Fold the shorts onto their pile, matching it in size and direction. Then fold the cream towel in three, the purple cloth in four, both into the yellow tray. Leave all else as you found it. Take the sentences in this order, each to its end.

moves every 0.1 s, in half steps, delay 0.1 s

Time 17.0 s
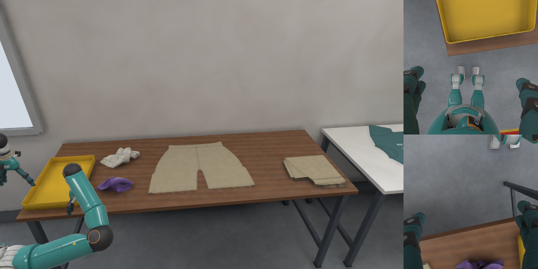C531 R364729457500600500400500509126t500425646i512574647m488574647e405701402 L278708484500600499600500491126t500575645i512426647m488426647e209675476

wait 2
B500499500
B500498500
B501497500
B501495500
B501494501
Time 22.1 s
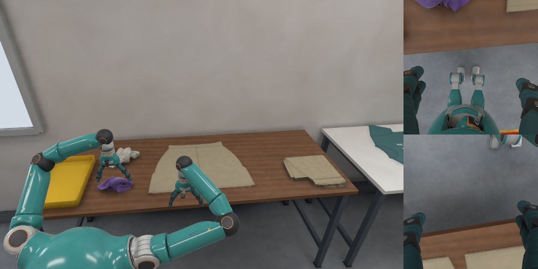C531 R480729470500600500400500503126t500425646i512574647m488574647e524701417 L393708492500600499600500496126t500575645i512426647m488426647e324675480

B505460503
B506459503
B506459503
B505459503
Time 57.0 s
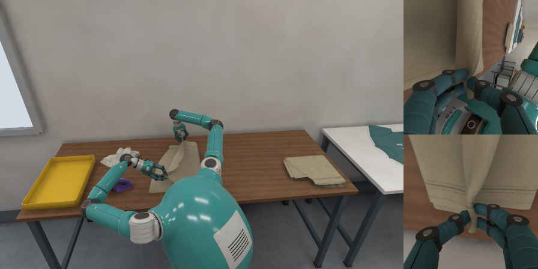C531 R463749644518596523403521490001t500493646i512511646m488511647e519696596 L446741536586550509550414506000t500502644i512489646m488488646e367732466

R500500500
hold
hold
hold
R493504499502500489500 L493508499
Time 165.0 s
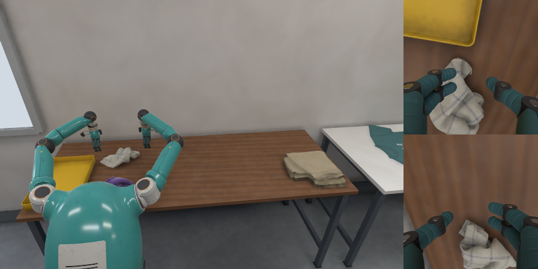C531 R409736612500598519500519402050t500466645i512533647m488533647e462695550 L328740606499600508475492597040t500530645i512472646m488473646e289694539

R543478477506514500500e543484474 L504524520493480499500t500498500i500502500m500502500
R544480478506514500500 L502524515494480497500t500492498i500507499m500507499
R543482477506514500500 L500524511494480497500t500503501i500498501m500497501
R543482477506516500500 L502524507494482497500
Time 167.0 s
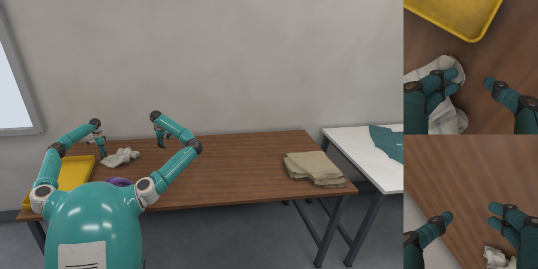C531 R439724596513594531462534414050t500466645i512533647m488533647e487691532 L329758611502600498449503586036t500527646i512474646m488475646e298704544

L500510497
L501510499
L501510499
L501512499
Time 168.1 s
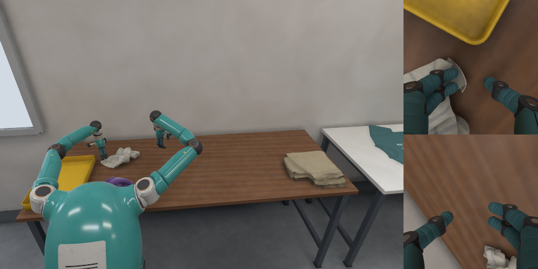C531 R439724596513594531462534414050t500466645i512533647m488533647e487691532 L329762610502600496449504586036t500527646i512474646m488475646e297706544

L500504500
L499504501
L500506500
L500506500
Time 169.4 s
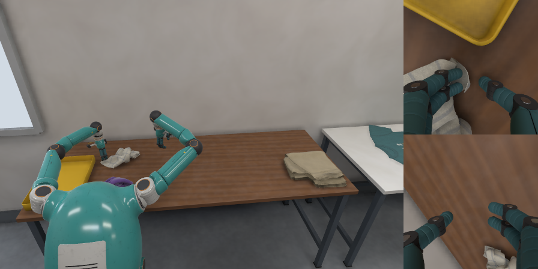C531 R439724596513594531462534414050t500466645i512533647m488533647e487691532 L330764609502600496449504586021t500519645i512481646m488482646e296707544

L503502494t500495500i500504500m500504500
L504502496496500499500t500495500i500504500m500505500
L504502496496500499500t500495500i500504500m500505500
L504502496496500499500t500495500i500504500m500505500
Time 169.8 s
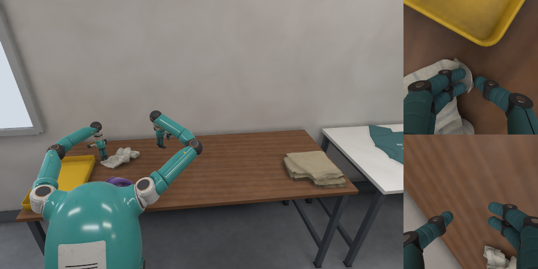C531 R439724596513594531462534414050t500466645i512533647m488533647e487691532 L331764608503600494449507585010t500513645i512486646m488487646e296707544

L503502494497500497500t500495500i500504500m500505500
L504502496496500496500t500495500i500504500m500505500
L503502497494500497500t500495500i500504500m500505500
L504504496494500497500t500495500i500504500m500505500
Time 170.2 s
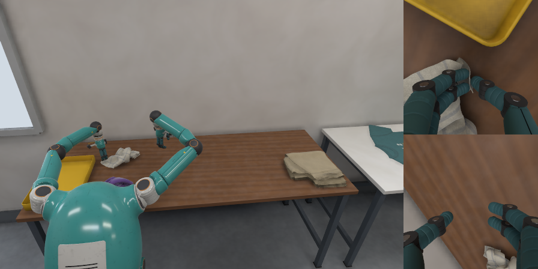C531 R439724596513594531462534414050t500466645i512533647m488533647e487691532 L331763607505599491449510585000t500508646i512490646m488492647e297707544

Lt500494500i500505500m500506500
Lt500498499i500506499m500507499
Li500507500
Li500507499m500504498
Li500508499
L499504501t500491496i500507496m500508496
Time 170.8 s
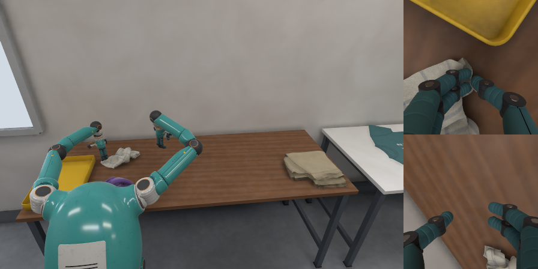C531 R439724596513594531462534414050t500466645i512533647m488533647e487691532 L332763606506599489449512585000t500509647i512494648m488494648e298707544

Lt500481490i500514492m500516492
Lt500473484i500520488m500523488
Lt500473483i500520488m500522488
Lt500476485i500516491
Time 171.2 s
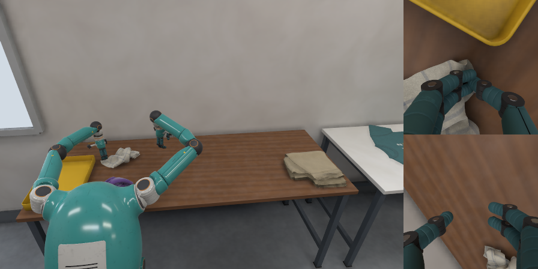C531 R439724596513594531462534414050t500466645i512533647m488533647e487691532 L332763606506599489449512585000t500504645i512500645m488498646e298708544

hold
hold
L500492500501500501500
L500480500504500501500
L500472500506502503500
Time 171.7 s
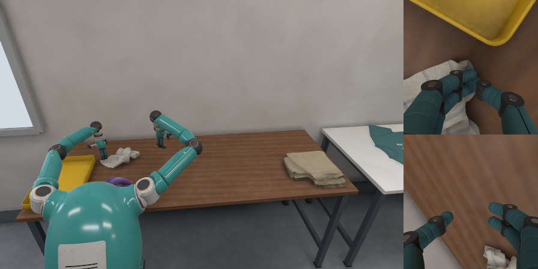C531 R439724596513594531462534414050t500466645i512533647m488533647e487691532 L332763606506599490449512585000t500504644i512500645m488499646e298707544

L500472500507502504500m500518490
L501474499504500504500
L501474499504500504500
L500484500
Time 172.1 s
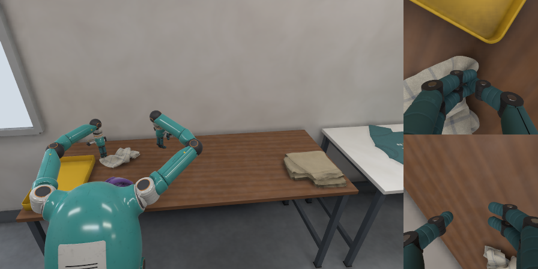C531 R439724596513594531462534414050t500466645i512533647m488533647e487691532 L332757606503600494449507586000t500503644i512500645m488500645e296704543

hold
hold
L500500500
L501496499
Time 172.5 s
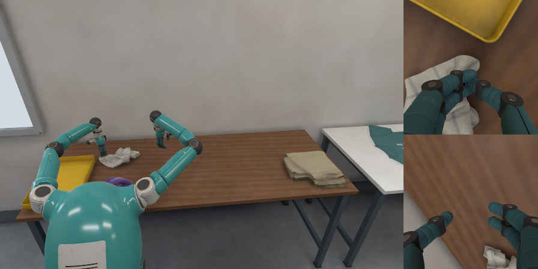C531 R439724596513594531462534414050t500466645i512533647m488533647e487691532 L332755606502600495449505586000t500503644i512500645m488500645e296702543

L507482495504504501500
L513466495510508504500
L518458495512510505500
L521458492512510505500
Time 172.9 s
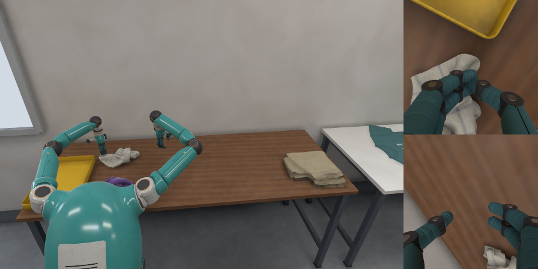C531 R439724596513594531462534414050t500466645i512533647m488533647e487691532 L334750606500600500452500588000t500503644i512500645m488500645e295700542

L521458492512510505500
L521460495512510505500
L524462495509510505500
L525464493509510505500
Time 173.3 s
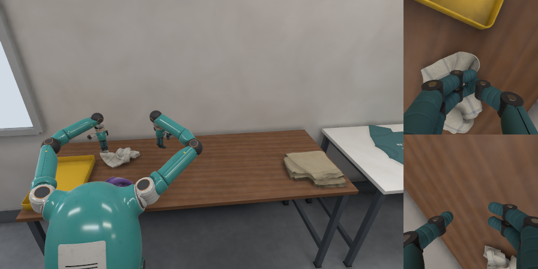C531 R439724596513594531462534414050t500466645i512533647m488533647e487691532 L338741604497600509459491591000t500503644i512500644m488500646e295694541

L528464493512510505500
L528464493513510504500
L529464492511510502500
L531468493510508504500
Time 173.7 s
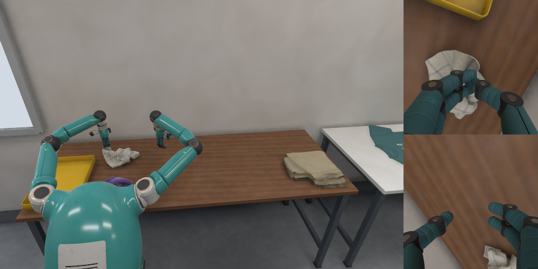C531 R439724596513594531462534414050t500466645i512533647m488533647e487691532 L344733603495598517467482593000t500503644i512500644m488500646e296690540

L532468494510508504500
L532472494510508504500
L520482496506506503500
L507494498
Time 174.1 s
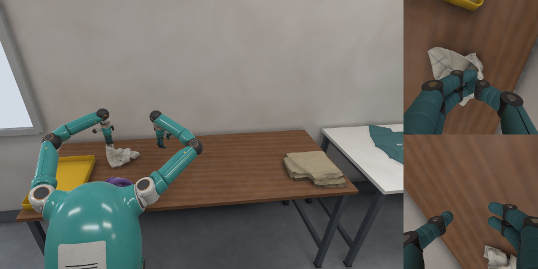C531 R439724596513594531462534414050t500466645i512533647m488533647e487691532 L351727602493597525473474593000t500501644i512502644m488500646e299686539

hold
hold
hold
hold
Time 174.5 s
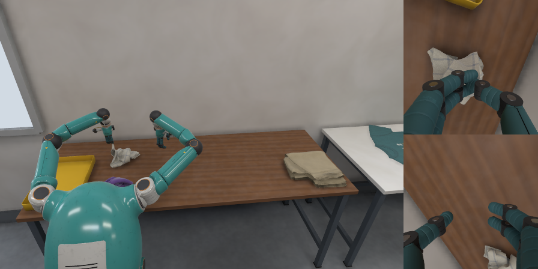C531 R439724596513594531462534414050t500466645i512533647m488533647e487691532 L351727602493597525473474593000t500501644i512502644m488500646e300685539

hold
hold
hold
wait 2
R515494492501504501500t500497500i500503500m500503500 L513476498510506501500
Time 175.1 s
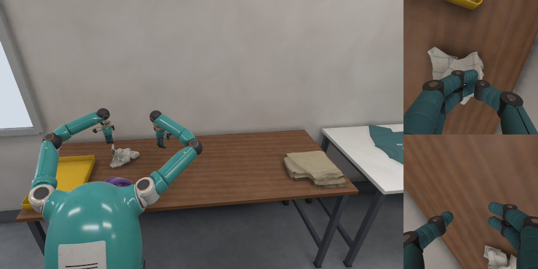C531 R439724596513594531462534414050t500466645i512533647m488533647e487691532 L351727602493597525473474593000t500501644i512502644m488500646e300685539

R533488484503508506500t500489500i500511500m500511500 L524452498519510503500
R540486480505508507500t500481500i500519500m500519500 L531442496523512505500
R537488480505508507500t500484500i500517500m500517500 L531444496521512503500
R532488483503508506500 L527444497521512503500
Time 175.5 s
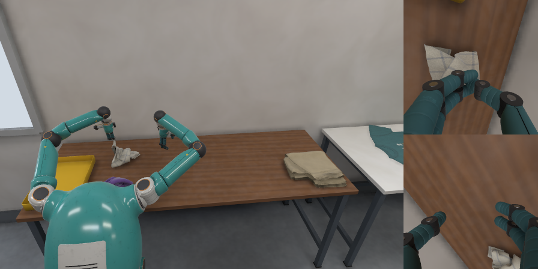C531 R446722593511594533456535417077t500452646i512546647m488546647e492691527 L356717602493592538481461590000t500501644i512502644m488500646e300681537

R532488483503508506500 L524444498521512503500
R530488482505508507500 L524444495521512503500
R526488483503510508500 L524444495521512503500
R522488482503510508500 L522444496523512505500
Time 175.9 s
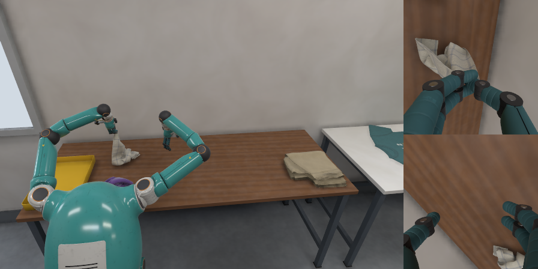C531 R452719589509593536449535421089t500446645i512553647m488553647e497691520 L361705601495585553489447584000t500501643i512502644m488500646e301676535

R515488481505508507500 L521442498524512503500e501470482
R510488480505506507500 L520442496523512502500
R508488480505506510500 L517442496520512502500
R503488481506504514500 L517444496518512501500
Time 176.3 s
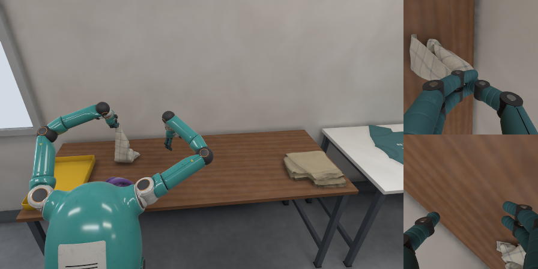C531 R455717585505592538443534425089t500446645i512553647m488553647e501691514 L366692601499574567498433574000t500501643i512502644m488500646e302670531

R503488481508502515500 L517442496520512499500
R505488480506502517500 L517442496518510498500
R503490481506502517500 L514442497518510498500e499500499
R503490481508502515500 L515440498520512496500e499502501
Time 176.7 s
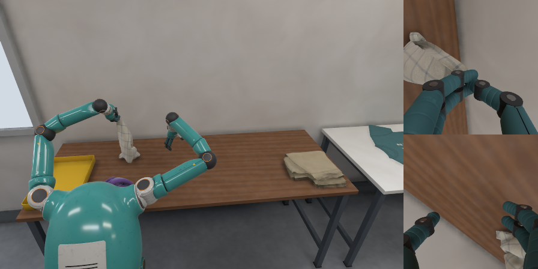C531 R456714581496590543437531429089t500446645i512553647m488553647e504692506 L370679600505564576503424564000t500501643i512502644m488500646e301666529

R503490481509502517500 L514444499518510498500
R503488481508502518500 L513442495518510498500
R503490481506502517500 L514440494520512499500e497496497
R505490483508502515500 L511440497520512499500e500502503
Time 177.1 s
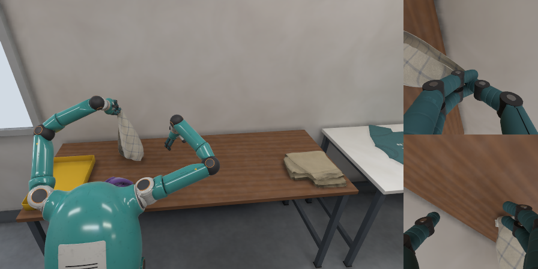C531 R456712577485586549432527431089t500446645i512553647m488553647e508693497 L373666600513553584506415553000t500501643i512502644m488500646e301666528

R505492483509502517500 L511444500518510498500e501500501
R505492483508502518500e511514458 L510440498520510496500
R504490484508502515500 L510442495518510498500
R501494490505500510500 L503464497511506500500
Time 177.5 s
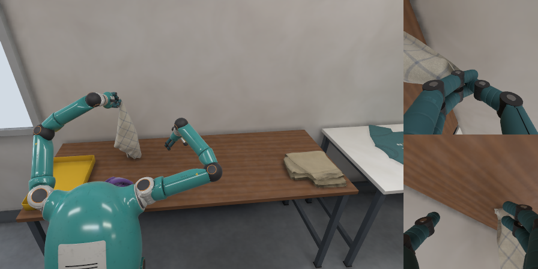C531 R457710573476581554428523434089t500446645i512553647m488553647e510695488 L375652599521540589509408539000t500501643i512502644m488500645e301665528

hold
hold
L501502501
hold
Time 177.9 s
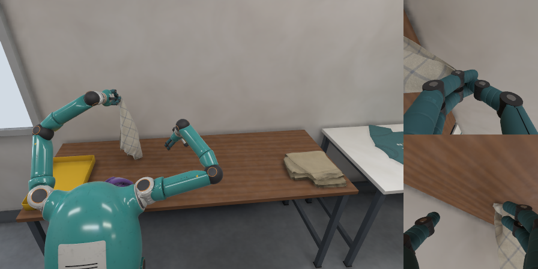C531 R457709573474579555428522434089t500446645i512553647m488553647e511696485 L376649599522537590509407536000t500501643i512502644m488500645e301664527

hold
hold
hold
hold
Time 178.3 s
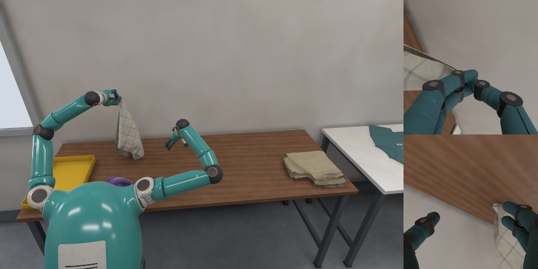C531 R457709573474579555428522434089t500446645i512553647m488553647e511696485 L376649599522537590509407536000t500501643i512502644m488500645e301664527

hold
hold
hold
hold
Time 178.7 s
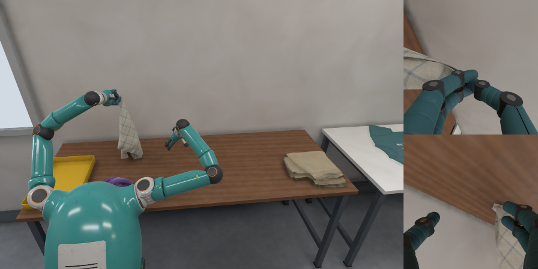C531 R457709573474579555428522434089t500446645i512553647m488553647e511696485 L376649599522537590509407536000t500501643i512502644m488500645e301664527

hold
hold
hold
hold
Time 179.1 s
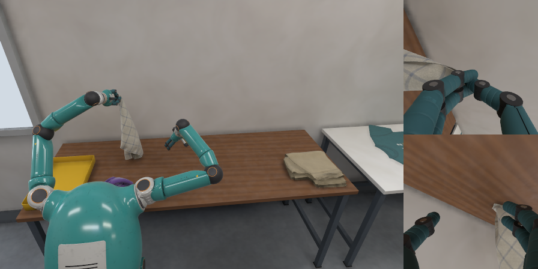C531 R457709573474579555428522434089t500446645i512553647m488553647e511696485 L376649599522537590509407536000t500501643i512502644m488500645e301664527

hold
hold
hold
hold
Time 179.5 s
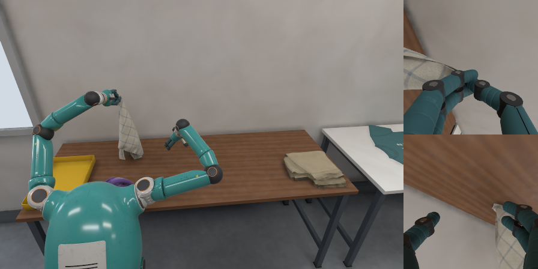C531 R457709573474579555428522434089t500446645i512553647m488553647e511696485 L376649599522537590509407536000t500501643i512502644m488500645e301664527

hold
hold
hold
hold
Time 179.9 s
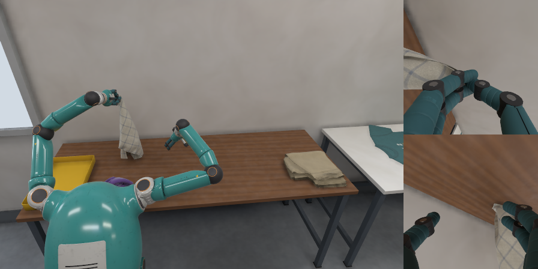C531 R457709573474579555428522434089t500446645i512553647m488553647e511696485 L376649599522537590509407536000t500501643i512502644m488500645e301664527

hold
hold
hold
hold
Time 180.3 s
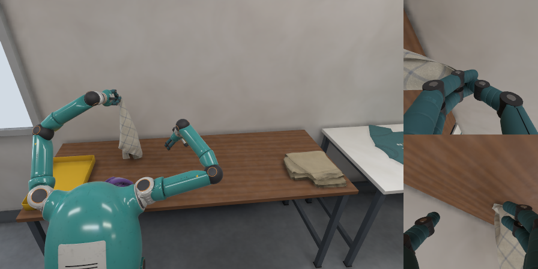C531 R457709573474579555428522434089t500446645i512553647m488553647e511696485 L376649599522537590509407536000t500501643i512502644m488500645e301664527

hold
hold
hold
hold
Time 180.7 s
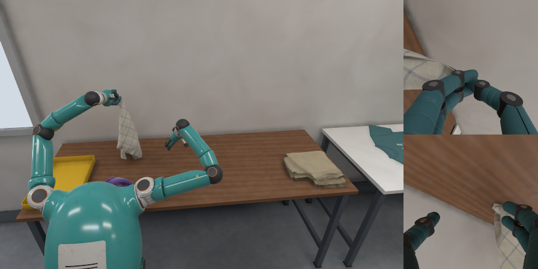C531 R457709573474579555428522434089t500446645i512553647m488553647e511696485 L376649599522537590509407536000t500501643i512502644m488500645e301664527

hold
hold
hold
hold
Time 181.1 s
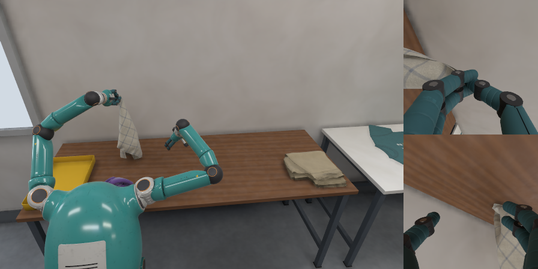C531 R457709573474579555428522434089t500446645i512553647m488553647e511696485 L376649599522537590509407536000t500501643i512502644m488500645e301664527

hold
hold
hold
hold
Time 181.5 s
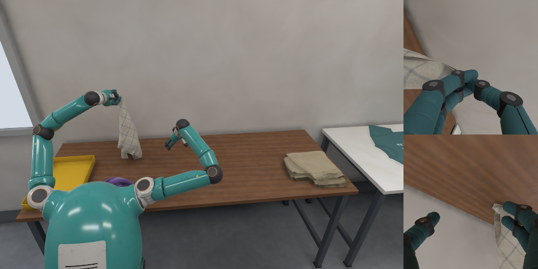C531 R457709573474579555428522434089t500446645i512553647m488553647e511696485 L376649599522537590509407536000t500501643i512502644m488500645e301664527

hold
hold
hold
hold
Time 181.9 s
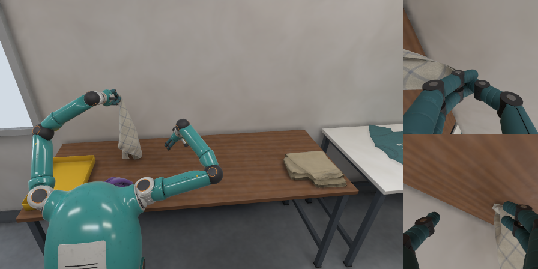C531 R457709573474579555428522434089t500446645i512553647m488553647e511696485 L376649599522537590509407536000t500501643i512502644m488500645e301664527

hold
hold
hold
hold
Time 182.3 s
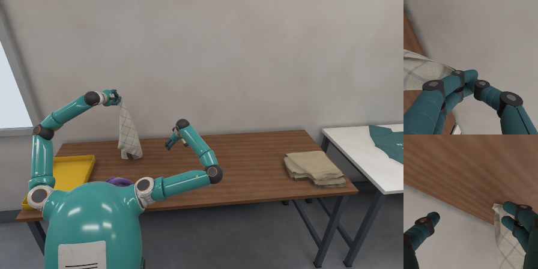C531 R457709573474579555428522434089t500446645i512553647m488553647e511696485 L376649599522537590509407536000t500501643i512502644m488500645e301664527

hold
hold
hold
hold
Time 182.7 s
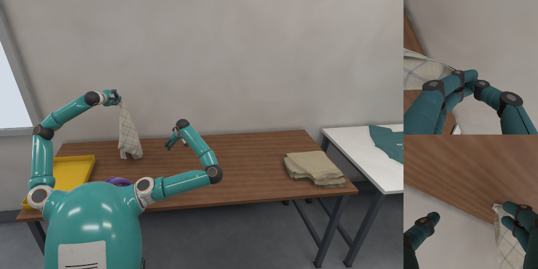C531 R457709573474579555428522434089t500446645i512553647m488553647e511696485 L376649599522537590509407536000t500501643i512502644m488500645e301664527

hold
hold
hold
hold
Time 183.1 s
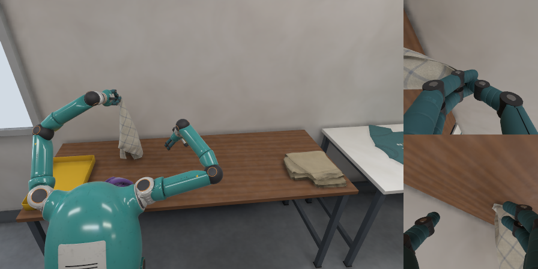C531 R457709573474579555428522434089t500446645i512553647m488553647e511696485 L376649599522537590509407536000t500501643i512502644m488500645e301664527

hold
hold
hold
hold
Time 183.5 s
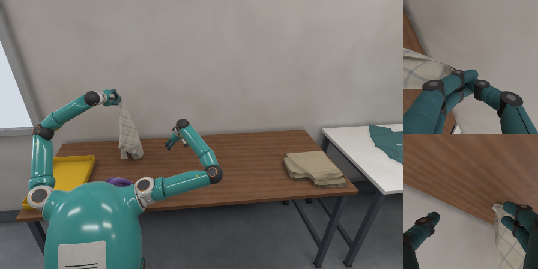C531 R457709573474579555428522434089t500446645i512553647m488553647e511696485 L376649599522537590509407536000t500501643i512502644m488500645e301664527

hold
hold
hold
hold
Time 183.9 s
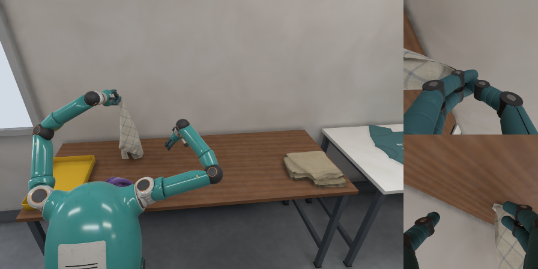C531 R457709573474579555428522434089t500446645i512553647m488553647e511696485 L376649599522537590509407536000t500501643i512502644m488500645e301664527

hold
hold
hold
hold
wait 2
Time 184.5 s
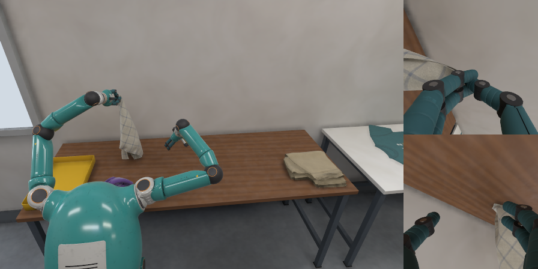C531 R457709573474579555428522434089t500446645i512553647m488553647e511696485 L376649599522537590509407536000t500501643i512502644m488500645e301664527

hold
hold
hold
hold
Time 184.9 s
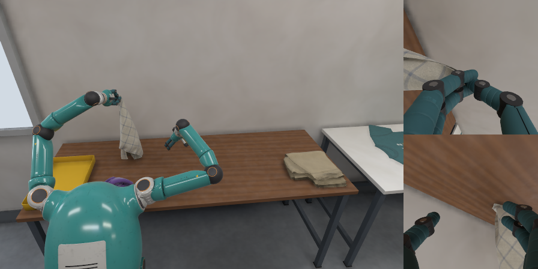C531 R457709573474579555428522434089t500446645i512553647m488553647e511696485 L376649599522537590509407536000t500501643i512502644m488500645e301664527

hold
hold
hold
hold
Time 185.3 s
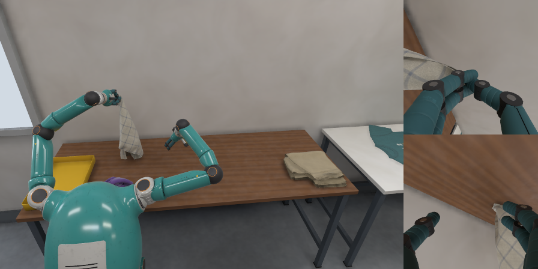C531 R457709573474579555428522434089t500446645i512553647m488553647e511696485 L376649599522537590509407536000t500501643i512502644m488500645e301664527

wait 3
B500499500
B499496500
B499493500
B499489500
B499486500
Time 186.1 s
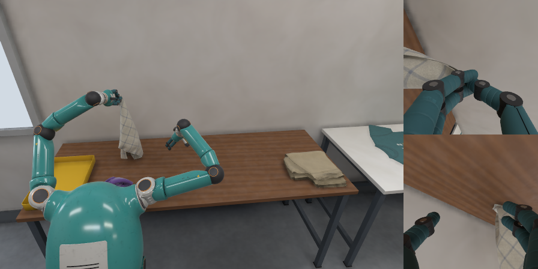C531 R459709572474579555428522434089t500446645i512553647m488553647e512696485 L378649599522537590509407536000t500501643i512502644m488500645e302664527

B499482500
B498479500
B498476500
B498473499
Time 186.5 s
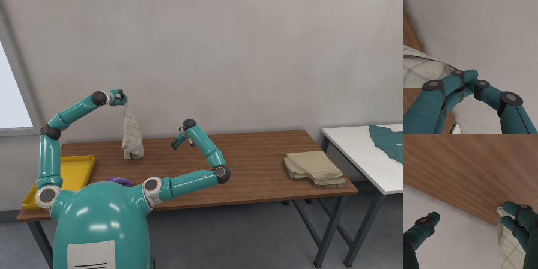C531 R467709573474579555428522434089t500446645i512553647m488553647e520696485 L386649600522537590509407536000t500501643i512502644m488500645e310664527

B497471499
B497469500
B497466500
B497465500
